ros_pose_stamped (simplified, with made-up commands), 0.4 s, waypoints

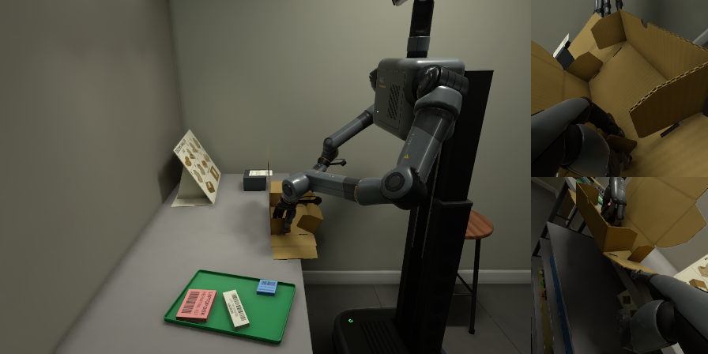R 289 -376 823, 14 9 -99, 78 61 16, 66, tips 23 66 109, 33 143 96, 6 152 102, -22 145 97. L 477 23 845, 19 13 -97, -6 99 12, 23, tips 19 -45 121, 25 -60 122, 6 -110 125, -16 -81 121. Base. Camera 594 1114 1462, -4 -94 -35, -100 5 -2
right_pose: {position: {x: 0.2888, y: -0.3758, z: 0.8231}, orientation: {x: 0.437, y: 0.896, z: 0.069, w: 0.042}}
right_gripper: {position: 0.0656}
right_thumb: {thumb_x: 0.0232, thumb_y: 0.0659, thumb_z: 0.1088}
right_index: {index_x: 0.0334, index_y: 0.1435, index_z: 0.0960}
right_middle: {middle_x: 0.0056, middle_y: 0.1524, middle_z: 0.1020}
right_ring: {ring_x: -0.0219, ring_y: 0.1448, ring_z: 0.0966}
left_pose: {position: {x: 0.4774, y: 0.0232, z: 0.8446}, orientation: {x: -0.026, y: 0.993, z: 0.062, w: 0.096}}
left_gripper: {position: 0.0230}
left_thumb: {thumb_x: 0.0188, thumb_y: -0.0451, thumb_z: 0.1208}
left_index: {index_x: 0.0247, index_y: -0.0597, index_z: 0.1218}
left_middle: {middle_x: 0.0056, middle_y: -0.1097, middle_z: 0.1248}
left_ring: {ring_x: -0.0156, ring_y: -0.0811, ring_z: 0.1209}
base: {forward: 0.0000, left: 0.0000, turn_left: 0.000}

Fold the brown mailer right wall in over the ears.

right_pose: {position: {x: 0.3315, y: -0.3467, z: 0.9053}, orientation: {x: 0.364, y: 0.931, z: 0.013, w: 0.011}}
right_gripper: {position: 0.0676}
right_thumb: {thumb_x: 0.0233, thumb_y: 0.0643, thumb_z: 0.1098}
right_index: {index_x: 0.0339, index_y: 0.1466, index_z: 0.0918}
right_middle: {middle_x: 0.0056, middle_y: 0.1527, middle_z: 0.1016}
right_ring: {ring_x: -0.0219, ring_y: 0.1468, ring_z: 0.0945}
left_pose: {position: {x: 0.4765, y: 0.0240, z: 0.8351}, orientation: {x: -0.024, y: 0.993, z: 0.077, w: 0.089}}
left_gripper: {position: 0.0079}
left_thumb: {thumb_x: 0.0212, thumb_y: -0.0582, thumb_z: 0.1147}
left_index: {index_x: 0.0237, index_y: -0.0485, index_z: 0.1175}
left_middle: {middle_x: 0.0056, middle_y: -0.1124, middle_z: 0.1253}
left_ring: {ring_x: -0.0154, ring_y: -0.0816, ring_z: 0.1209}
base: {forward: 0.0000, left: 0.0000, turn_left: 0.001}
